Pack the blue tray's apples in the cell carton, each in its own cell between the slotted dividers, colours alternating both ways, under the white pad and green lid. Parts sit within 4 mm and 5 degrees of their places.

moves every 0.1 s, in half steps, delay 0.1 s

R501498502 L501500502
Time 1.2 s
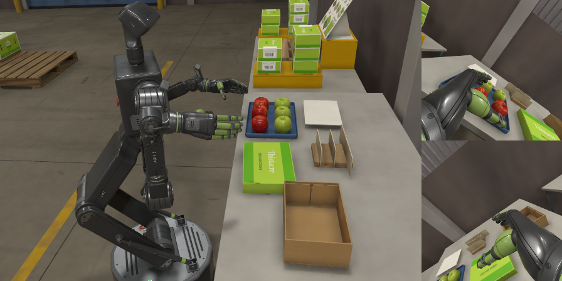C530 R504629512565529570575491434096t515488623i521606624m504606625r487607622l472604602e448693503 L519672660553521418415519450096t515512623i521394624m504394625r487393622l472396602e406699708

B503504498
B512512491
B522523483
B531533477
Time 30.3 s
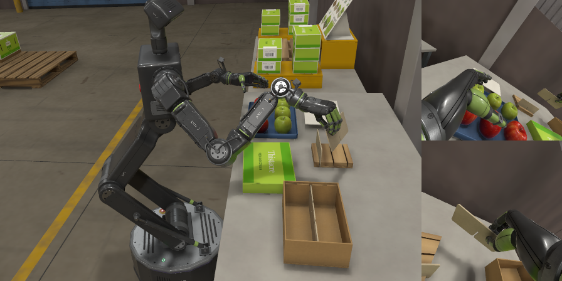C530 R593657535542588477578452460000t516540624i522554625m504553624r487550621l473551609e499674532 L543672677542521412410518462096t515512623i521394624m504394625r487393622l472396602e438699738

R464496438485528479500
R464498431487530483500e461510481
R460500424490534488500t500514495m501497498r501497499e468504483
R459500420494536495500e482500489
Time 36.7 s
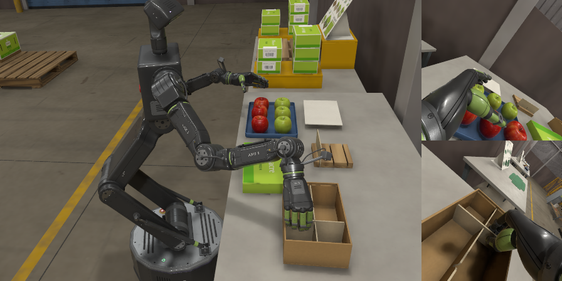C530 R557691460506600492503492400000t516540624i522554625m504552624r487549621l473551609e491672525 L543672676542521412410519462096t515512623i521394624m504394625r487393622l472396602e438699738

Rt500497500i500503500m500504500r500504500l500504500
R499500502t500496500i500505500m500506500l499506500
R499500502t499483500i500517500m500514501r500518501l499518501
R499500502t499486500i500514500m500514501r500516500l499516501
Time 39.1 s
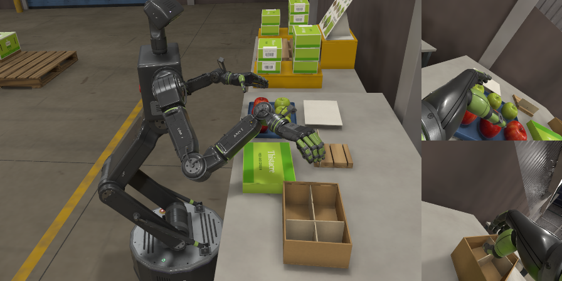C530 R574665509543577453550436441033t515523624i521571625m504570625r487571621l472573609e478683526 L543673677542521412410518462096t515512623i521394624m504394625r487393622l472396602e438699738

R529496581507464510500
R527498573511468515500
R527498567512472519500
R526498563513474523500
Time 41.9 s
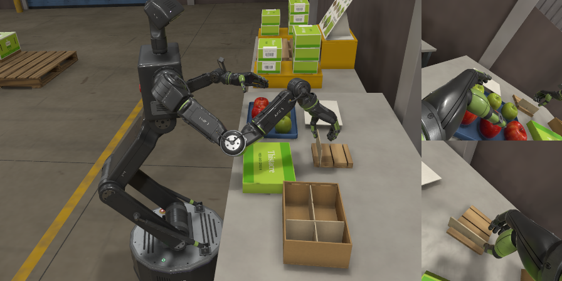C530 R595679565500600500600500495033t515523624i521571625m504570625r487571621l472573609e511672545 L543672677542521412410518462096t515512623i521394624m504394625r487393622l472396602e438699738

hold
R498514501t500506500i500495500m500495500r500495500l500495500
R496532501
R496538501498500501500i500495500m500495500r500495500l500495500
R498536501t500505500i500495500m500495500r500495500l500495500
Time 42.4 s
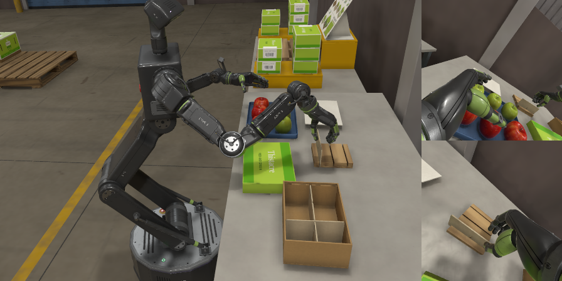C530 R595683565500600500600501495026t515527624i521568625m504567625r487568622l472570609e510674545 L543672677542521412410518462096t515512623i521394624m504394625r487393622l472396602e438699738

R498532501t500504500i500495500m500495500r500495500l500494500
R496528501499500498500t500504500i500495500m500495500r500495500l500494500
R496516501t500504500i500495500m500495500r500495500l500494500
Rt500504500i500495500m500495500r500495500l500494500
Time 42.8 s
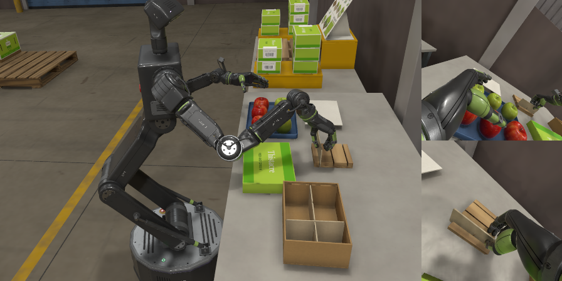C530 R595690566500600499600500495015t515532624i521562625m504561625r487562622l472563609e507678545 L543672677542521412410518462096t515512623i521394624m504394625r487393622l472396602e438699738

Rt500505500i500495500m500495500r500495500l500494500
Rt500505500i500494500m500495500r500495500l500494500
Rt500505500i500494500m500495500r500495500
Rt500505500i500495500m500495500r500495500
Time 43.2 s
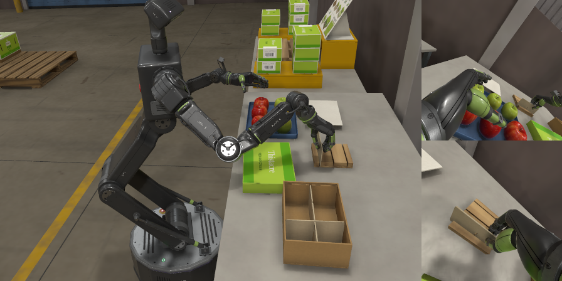C530 R595691566500600499600500495003t515537625i521556626m504555626r487556622l472556610e507678545 L543672677542521412410518462096t515512623i521394624m504394625r487393622l472396602e438699738

R498496501t500503499i500497499m500499499r500494500l500496500
R498492501t501510496i500495497m500499498
R498478501t501517493i500492496m500497497
R498458501t502518492i499492496r501496499
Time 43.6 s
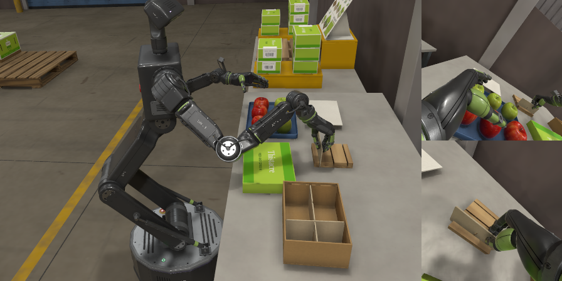C530 R595691566500600499600500495000t515538625i521553626m504552625r487550622l472551610e507678545 L543672677542521412410518462096t515512623i521394624m504394625r487393622l472396602e438699738

R500434500t501517494i499491497r501495498
R498416501t501516494
R498402501i499489496r501498499
R497398497499502498500i499488495
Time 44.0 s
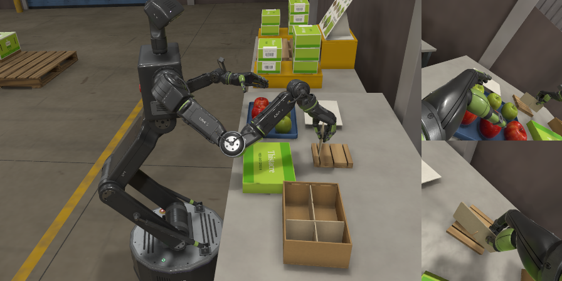C530 R595678565500600499600500495000t516540624i521554626m504552624r487548622l472550610e512672545 L543672677542521412410518462096t515512623i521394624m504394625r487393622l472396602e438699738

R488416481497510490500
R478442461497520482500
R474468449496526478500
R473486446495526476500
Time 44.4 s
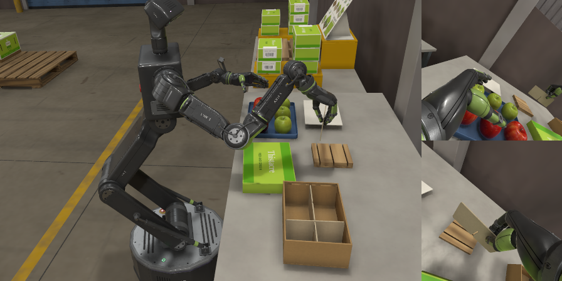C530 R593660561507600498599492487000t516540624i521554626m504552624r488548622l472550610e514665543 L543673677542521412410518462096t515512623i521394624m504394625r487393622l472396602e438699738

R473494446493526477500
R474494447491528478500
R474494449491528478500e458514465
R474494449489528478500
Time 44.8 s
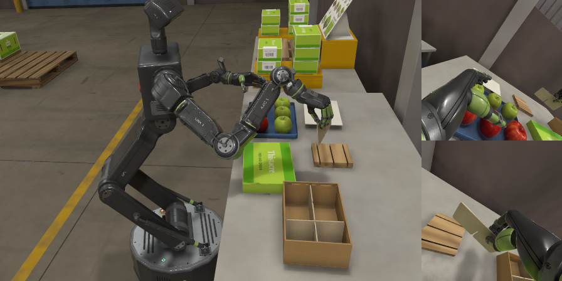C530 R588658549524597490591474468000t516540624i521554626m504552624r488548622l472550610e505670536 L543672677542521412410518462096t515512623i521394624m504394625r487393622l472396602e438699738

R474496447489528478500
R474498449487526479500
R473498446487528483500
R474498441490532486500
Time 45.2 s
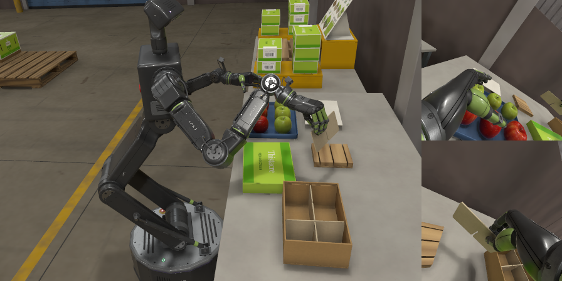C530 R583657537537590476577456454000t516540624i521554626m504552624r488548622l472550610e496673529 L543672677542521412410518462096t515512623i521394624m504394625r487393622l472396602e438699738

R473498437493534490500t500516494m500498500r500498499
R471498433494536495500
R471500433498536501500
R474502435506536505500
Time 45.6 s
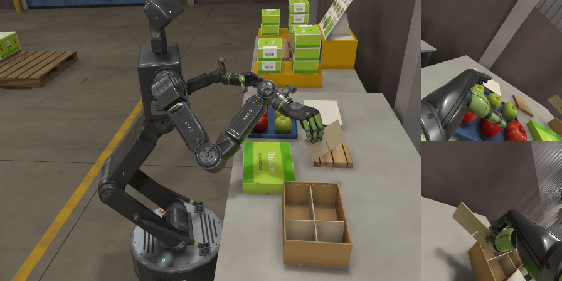C530 R577657522536585461559447439000t516540624i521554626m504552625r487548622l472550610e491674526 L543672677542521412410519462096t515512623i521394624m504394625r487393622l472396602e438699738

R474500437511534507500
R478500440516530510500
R478500442518530511500
R479502444520528511500
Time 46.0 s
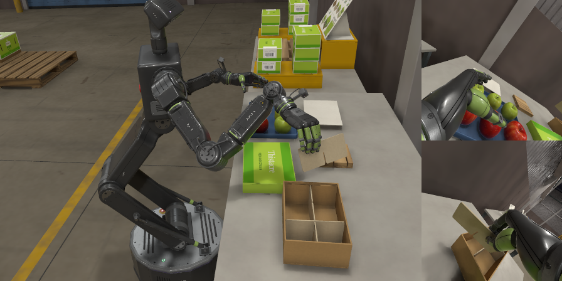C530 R572657507521589461544455422000t516540624i521554626m504552625r487548622l472550610e493672526 L543672677542521412410518462096t515512623i521394624m504394625r487393622l472396602e438699738

R479502446521528508500
R477504446521528508500e513474494
R477504444521528506500
R479504444522528504500
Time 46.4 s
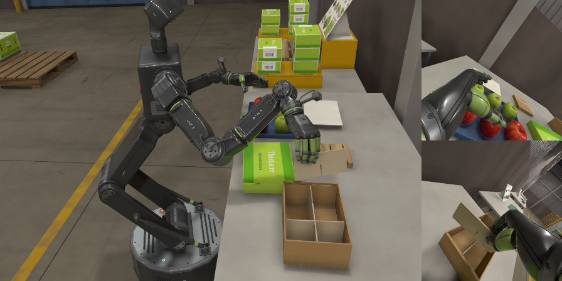C530 R567659495507596473527472408000t516540624i521554626m504552625r487548622l472550610e496667525 L543673677542521412410518462096t515512623i521394624m504394625r487393622l472396602e438699738

R479506444522528504500
R478508448520526502500
R482516462515518502500
R489524478508510500500
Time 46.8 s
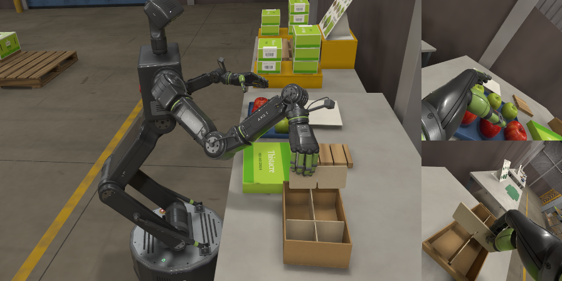C530 R562661482500599489507489401000t516540624i521554626m504552625r487548622l472550610e499661525 L543672676542521412410518462096t515512623i521394624m504394625r487393622l472396602e438699738

R496516493502506499500
R498504501
hold
Rt499515494r501497498
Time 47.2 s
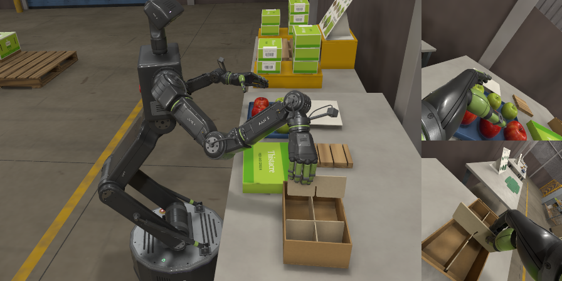C530 R561665479500600493502493400000t516540624i521554626m504552625r487548622l472550610e499661525 L543672676542521412410519462096t515512623i521394624m504394625r487393622l472396602e438699738

hold
hold
R496502501
R497506503
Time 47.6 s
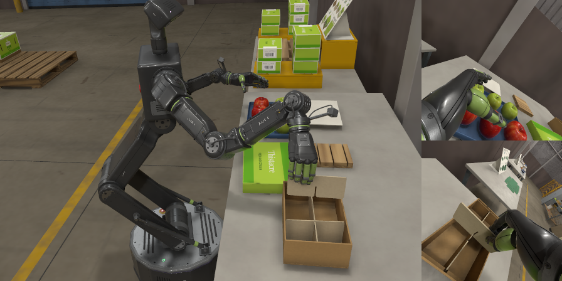C530 R561665479500600493502493400000t516540624i521554626m504552625r488548621l472550610e499662525 L543672676542521412410518462096t515512623i521394624m504394625r487393622l472396602e438699738

R499506502
hold
Rr500499499
hold
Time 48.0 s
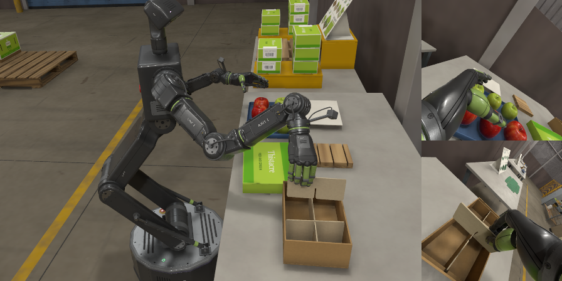C530 R561667479500600493502493400000t516540624i521554626m504552625r488548621l472550610e499663525 L543672676542521412410518462096t515512623i521394624m504394625r487393622l472396602e438699738

hold
hold
hold
R497496503
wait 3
R497504509496498501500
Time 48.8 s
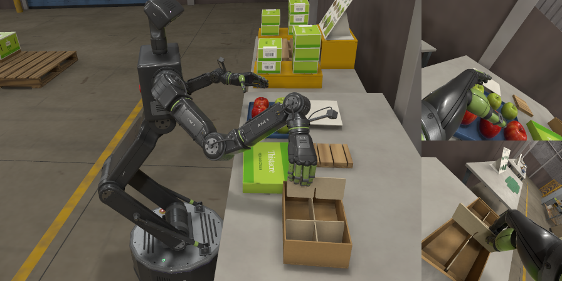C530 R561667479500600493502493400000t515540624i521554626m504552625r487549621l472550610e499663525 L543672676542521412410518462096t515512623i521394624m504394625r487393622l472396602e438699738

R495512516492496502500
R496516514492496502500
R498516507
R499516502
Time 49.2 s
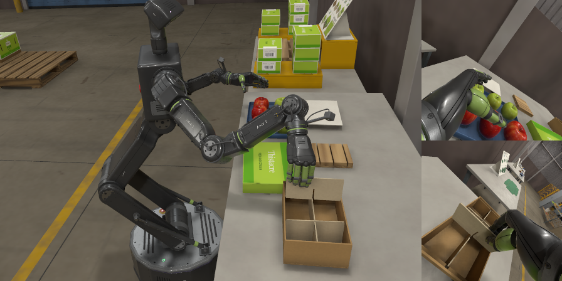C530 R560669481498599489505489401000t515540624i521554626m504552625r487549621l472550610e497666525 L543672677542521412410518462096t515512623i521394624m504394625r487393622l472396602e438699738

R496514501
R496512501
R499510502
R499506502
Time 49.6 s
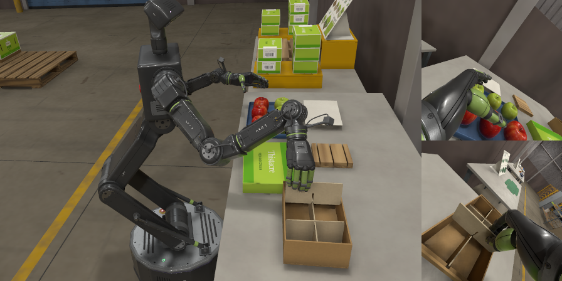C530 R560673481498599489505489401000t515540624i521554626m504552625r487549621l472550610e495668525 L543672676542521412410518462096t515512623i521394624m504394625r487393622l472396602e438699738

R499502502
hold
hold
hold
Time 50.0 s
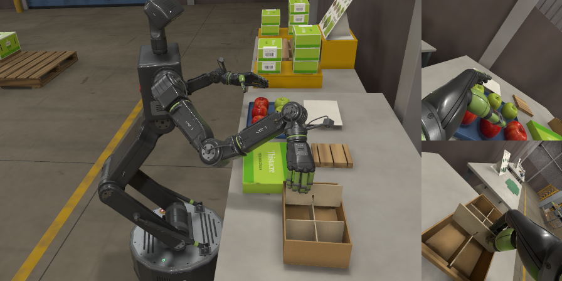C530 R560675482498599489505489401000t515540624i521554626m504552625r487549621l472550610e495669525 L543672676542521412410519462096t515512623i521394624m504394625r487393622l472396602e438699738

R499482502
R499468502
R496464501
R496470501
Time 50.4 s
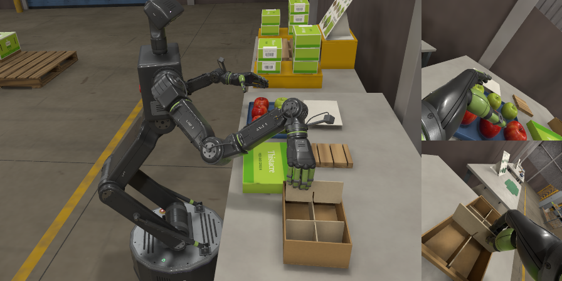C530 R560671482498599489505489401000t515540624i521554626m504552625r487549621l472550610e496667525 L543672676542521412410519462096t515512623i521394624m504394625r487393622l472396602e438699738

R499478502
R499488502
R498492501
hold
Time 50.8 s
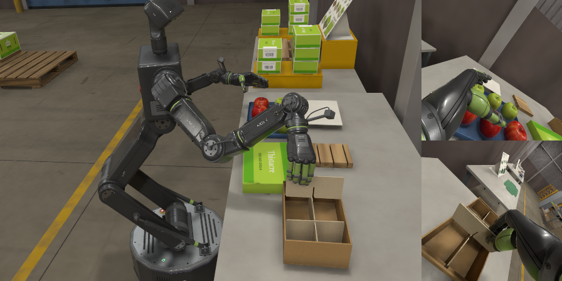C530 R560667482498599489505489401000t515540624i521554626m504552625r487549621l472550610e497665525 L543672676542521412410518462096t515512623i521394624m504394625r487393622l472396602e438699738

hold
hold
R498506501501500498500
R499516498
R500518500
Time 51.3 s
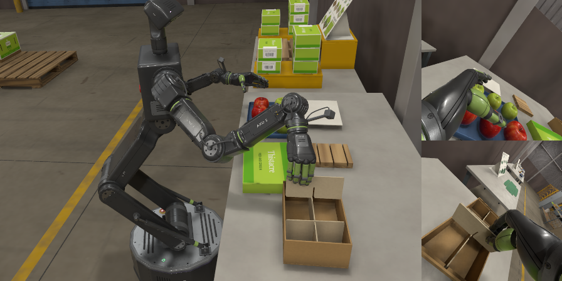C530 R560668481499599489505489401000t515540624i521554626m504552625r487549621l472550610e497665525 L543672676542521412410518462096t515512623i521394624m504394625r487393622l472396602e438699738

R499514502
R497512503
R497512503
R498512501
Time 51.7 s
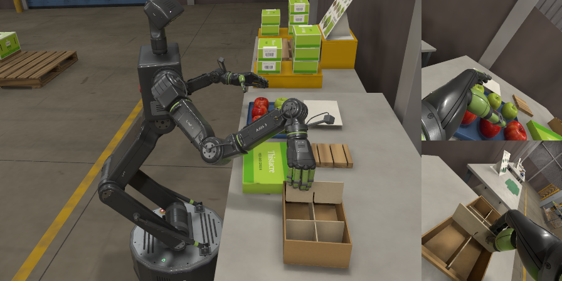C530 R560672481499599489505489401000t515540624i521554626m504552625r487549621l472550610e496667525 L543672676542521412410519462096t515512623i521394624m504394625r487393622l472396602e438699738

R498510501
R499506502
hold
hold
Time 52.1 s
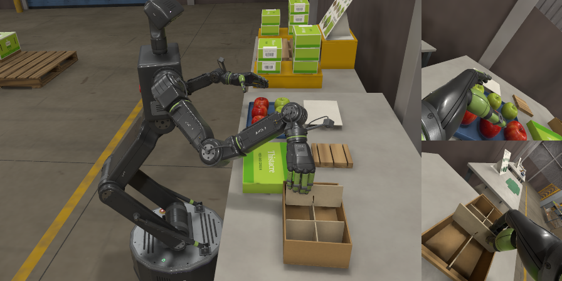C530 R561675481499599489505489401000t515540624i521554626m504552625r487549621l472550610e495669525 L543672676542521412410518462096t515512623i521394624m504394625r487393622l472396602e438699738

hold
R498482501
R498468501
R497464503t499515494m500499499r500499500
